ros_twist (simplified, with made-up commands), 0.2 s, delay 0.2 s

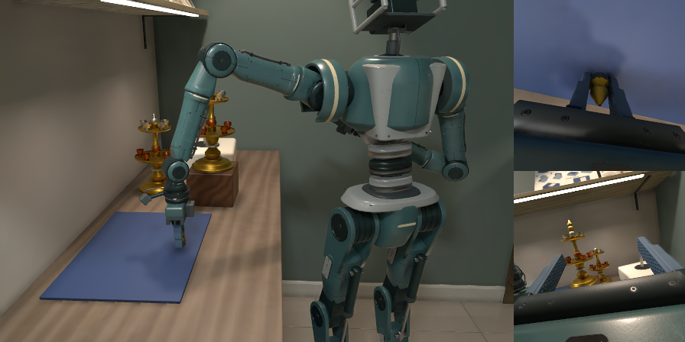R 305 74 306, 46 80 38, 87 -50 1, 110. L 20 646 24, 0 -1 -100, 95 -32 0, 27. Base. Camera -1060 800 577, 90 -32 -31, -33 -94 0

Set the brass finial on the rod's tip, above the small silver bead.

right_twist: {linear: {x: 0.000, y: 0.000, z: 0.000}, angular: {x: 0.00, y: 0.00, z: 0.00}}
right_gripper: {position: 0.110}
left_twist: {linear: {x: 0.003, y: 0.002, z: 0.081}, angular: {x: 0.00, y: 0.00, z: 0.00}}
left_gripper: {position: 0.016}
cmd_vel: {linear: {x: 0.000, y: 0.000}, angular: {z: 0.00}}
